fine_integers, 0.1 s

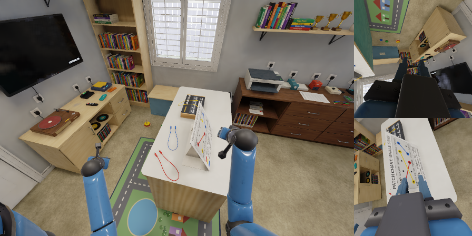R 553 -201 365, 71 2 -71, -24 -93 -27, 30. L 485 457 185, 61 36 -71, -13 92 37, 30. Base. Camera 89 4 887, 74 4 -67, 6 -100 0
55330,-20105,36479,-27213,4885,-11196,2952,48536,45749,18482,26,24177,5169,2971,0,0,0

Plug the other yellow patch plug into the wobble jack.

55514,-20013,36393,-27235,4879,-11183,2952,48705,45817,18382,31,24193,5157,2971,740,5360,-657
